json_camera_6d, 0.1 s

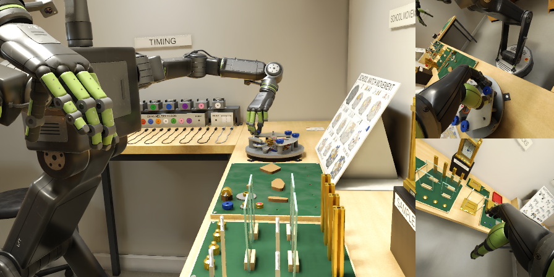R -172 -5 482, 5 98 22, 93 3 -36, 96, tips 15 -12 123, 21 106 124, 4 106 125, -13 107 122, -28 104 102. L 175 -29 1388, 5 98 20, 61 -19 77, 17, tips 15 -30 124, 24 -62 126, 7 -62 125, -10 -42 56, -22 -42 51. Base. Camera 344, -5 -98 -21
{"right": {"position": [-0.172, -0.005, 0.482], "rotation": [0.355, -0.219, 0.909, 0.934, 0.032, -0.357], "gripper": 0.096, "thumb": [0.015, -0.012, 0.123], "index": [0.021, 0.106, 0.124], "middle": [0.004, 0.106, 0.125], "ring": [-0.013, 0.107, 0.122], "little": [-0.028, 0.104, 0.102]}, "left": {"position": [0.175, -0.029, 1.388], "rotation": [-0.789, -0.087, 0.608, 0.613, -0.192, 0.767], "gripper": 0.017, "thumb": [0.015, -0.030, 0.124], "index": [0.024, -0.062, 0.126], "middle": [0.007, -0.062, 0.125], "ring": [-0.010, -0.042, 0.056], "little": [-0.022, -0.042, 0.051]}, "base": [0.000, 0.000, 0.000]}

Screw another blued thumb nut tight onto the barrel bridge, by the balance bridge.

{"right": {"position": [-0.173, -0.005, 0.482], "rotation": [0.355, -0.219, 0.909, 0.934, 0.031, -0.357], "gripper": 0.096, "thumb": [0.015, -0.012, 0.123], "index": [0.021, 0.106, 0.124], "middle": [0.004, 0.106, 0.125], "ring": [-0.013, 0.107, 0.122], "little": [-0.028, 0.104, 0.102]}, "left": {"position": [0.175, -0.030, 1.388], "rotation": [-0.788, -0.086, 0.610, 0.613, -0.199, 0.764], "gripper": 0.002, "thumb": [0.015, -0.039, 0.121], "index": [0.023, -0.057, 0.124], "middle": [0.007, -0.056, 0.123], "ring": [-0.010, -0.042, 0.056], "little": [-0.021, -0.041, 0.051]}, "base": [0.000, 0.000, 0.000]}
